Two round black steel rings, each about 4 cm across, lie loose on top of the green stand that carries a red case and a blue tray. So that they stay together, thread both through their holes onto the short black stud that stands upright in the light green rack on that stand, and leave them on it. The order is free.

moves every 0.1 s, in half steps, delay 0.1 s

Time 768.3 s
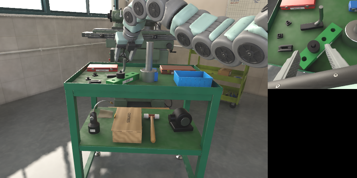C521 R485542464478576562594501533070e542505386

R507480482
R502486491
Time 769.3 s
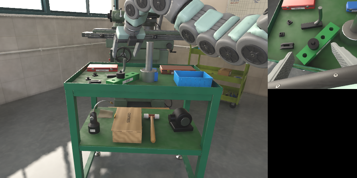C521 R486539462479576561595500533090e543503386

hold
hold
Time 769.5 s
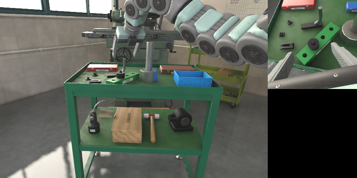C521 R486539462479576561595500533090e543503386

done
